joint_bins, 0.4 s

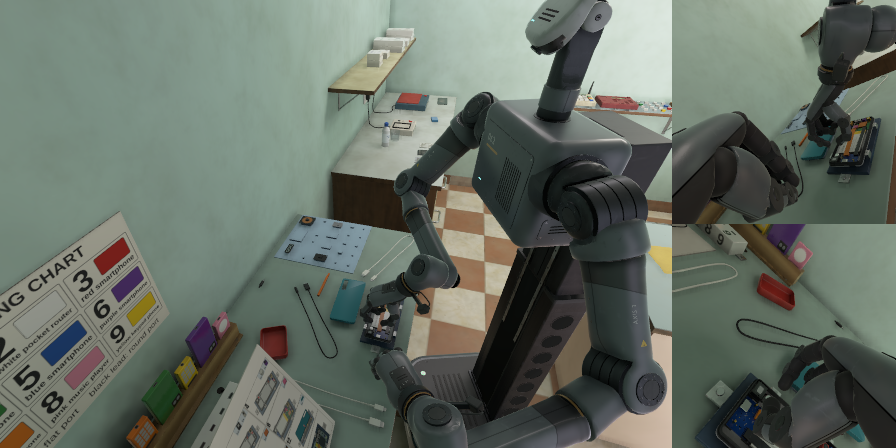R joints 35 17 -89 101 0 -96 111, 392 68 880, 0 -1 -100, 97 -26 0, 4, tips 33 38 111, 26 74 116, 6 44 87, -13 39 72. L joints -12 35 12 90 -81 84 93, 408 284 981, 7 -43 -90, -34 84 -43, 0, tips 16 -41 123, 24 -52 125, 6 -51 124, -13 -52 121. Torso joints 796. Base. Camera 530 687 1687, -3 -80 -60, -100 6 -3

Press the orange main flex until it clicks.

128 128 128 128 128 128 128 71 134 167 103 132 161 115 128 203 125 121 204 140 128 128 128 128 128 128 128 0 128 128 128 128 128 128 128 128 128 128 128 128 128 128 128 128
